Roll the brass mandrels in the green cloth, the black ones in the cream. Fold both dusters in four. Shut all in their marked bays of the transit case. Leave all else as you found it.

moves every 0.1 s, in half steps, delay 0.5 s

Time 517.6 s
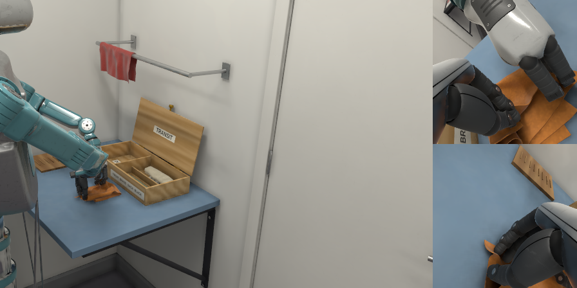C520 R391712649500600500446500584013t515533625i521561625m504560625e407631567 L402706667500600499430500571000t512456624i521457622m505447625e323626683

R501506498t500509499i500493499m500495500
Rt501504499i500492498m500495500
Rm500495500
R501504496t502517494i499490496m500495497
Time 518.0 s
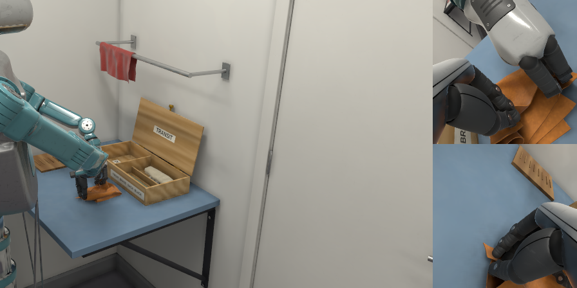C520 R391712649500600500446500584003t515537625i521556626m504555625e407631567 L401706667500600500430500571000t512456624i521457622m505447625e323626683

Rt504531486i498484492m501492495
R501506498t506540478i497478487m501489492
Rt507537479i497477487
hold
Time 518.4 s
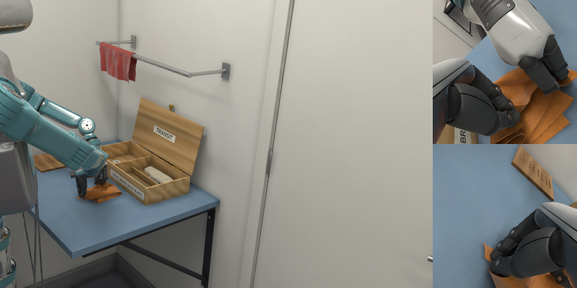C520 R391712649500600500446500584000t514540626i521550626m504550626e407631567 L401706667500600500430500571000t512456624i521457622m505447625e323626683

Rt507534480
hold
hold
hold
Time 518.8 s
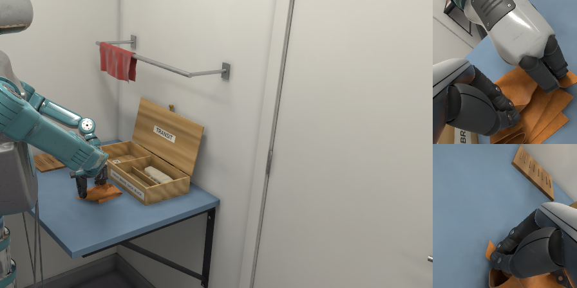C520 R391712649500600500446500584000t513545624i521548625m505547624e407632566 L402706667500600499430500571000t512456624i521457622m505447625e323626683

hold
hold
hold
R501504498
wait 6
R502494494 L500494500
R505484491 L501486498
R510474489 L501482498
R510468489500502500500 L499480497501498498500
R513466488 L499478497
R518466485500502500500 L499476497500498500500
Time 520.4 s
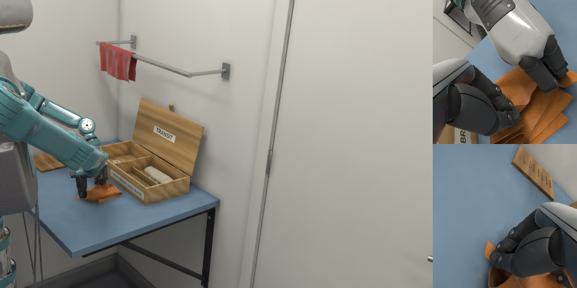C520 R391712649500600500446500584000t513547623i521548625m504548624e407631566 L401706667500600499430500571000t512456624i521457622m505447625e323626683

R521468484500504500500 L501476496
R522470485500504500500t504514494i498490496m500497498 L501476496500498500500
R522472485500504500500 L501478498
R522474485t503512495i499491496 L501480498
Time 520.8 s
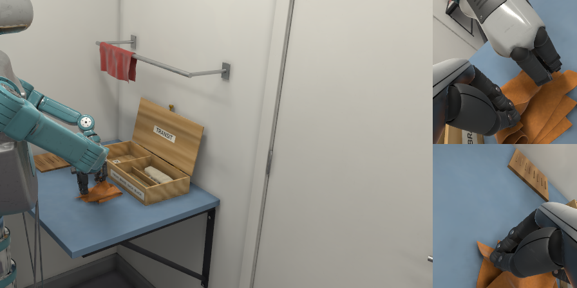C520 R393706646500600500447500585000t513547623i521548625m504548624e414631562 L401702666501600500429501571000t512456624i521457622m505447625e322625684

R522478486499502502500t502507497i501493498m500499500 L499482497500498500500
R519482488499502502500t502504497i501496498m499500500 L499486497
R511490493t501502498i500498499m499501500 L500492500
Rt500499499i499500500m500502501
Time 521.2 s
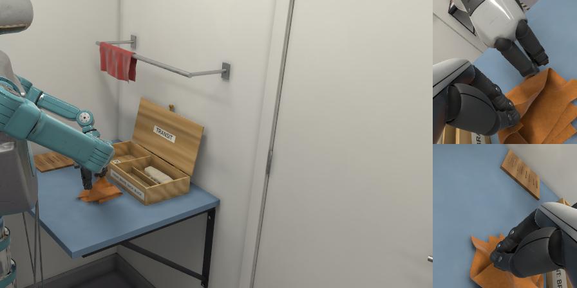C520 R398699643501600500449500586000t513547623i521550626m504549624e423628557 L402697666501600500428500570000t512456624i521457622m505447625e320622686

Rt500500499
Ri500499500m500501501 L500500500
hold
hold
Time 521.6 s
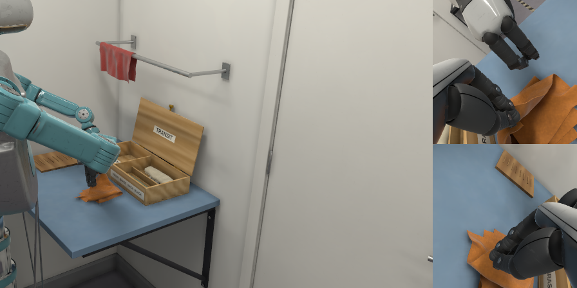C520 R402694640500600500451500587000t514545623i523550625m503549625e428626553 L401693665501600500428500569000t512456624i521457622m505447625e319620687

hold
R503498497499506502500 L503488499500498500500
R508496494498512506500t500495501i501506501m500505501 L503474497500494500500
R511496493499514508500t500483502i500517502m499516501 L503468497499492497500
R511496493499514508500t501475501i501522501m499519501 L503466497499492497500
R511494493499516508500t501478501i499520501m501520500 L503464497498492499500
